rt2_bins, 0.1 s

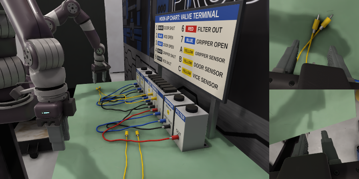R 250 -430 167, 0 0 -100, -18 -98 0, 30. L 387 340 85, -8 19 -98, 91 41 1, 60. Base. Camera 345 -841 448, 23 91 -35, 97 -25 -1

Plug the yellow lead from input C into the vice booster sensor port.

0 128 128 128 128 128 128 174 125 135 124 127 127 124 199 128 128 128
